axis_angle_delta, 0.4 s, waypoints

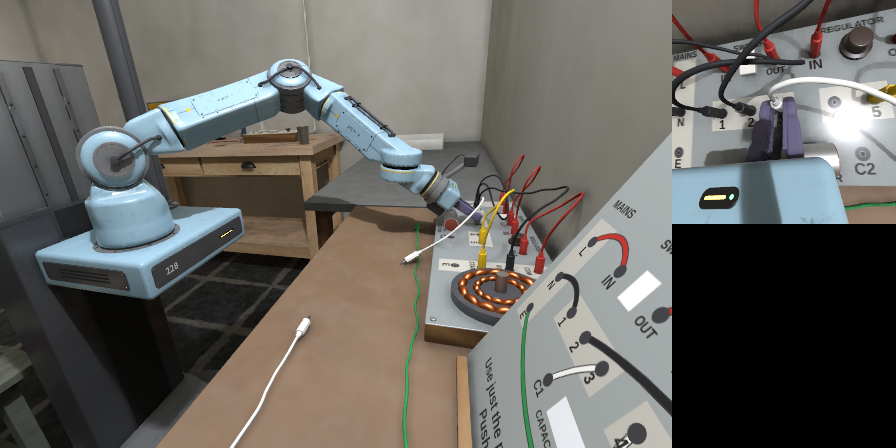R 754 226 53, 81 4 -58, 6 -100 1, 11. Base. Camera 693 -494 304, -31 88 -35, 95 31 -7

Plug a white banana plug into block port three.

position: 0.0 0.0 -1.2; rotation: -0.37 0.93 0.03 0.8; gripper: 0.0
base: 0.0 0.0 0.0
